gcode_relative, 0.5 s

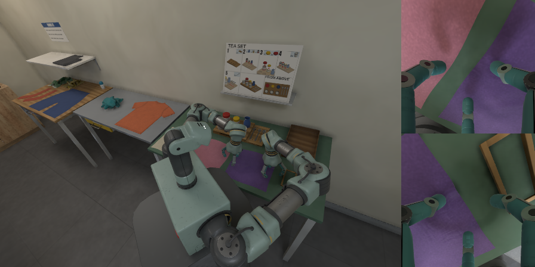R 502 51 28, 8 -13 -99, -46 -88 7, 70, tips 0 -43 147, 37 21 147, -37 22 146. L 374 255 27, -8 13 -99, 100 5 -8, 69, tips 0 43 147, 37 -21 147, -37 -21 147. Base. Camera -35 -350 892, 27 70 -66, 88 -46 -13

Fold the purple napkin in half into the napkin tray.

T1 G91 G1 X-0.1 Y0.1 Z-8.8 A0.0 B0.0 C0.0 S70.2
T2 G91 G1 X-0.5 Y0.3 Z-7.8 A0.0 B0.0 C0.0 S70.0
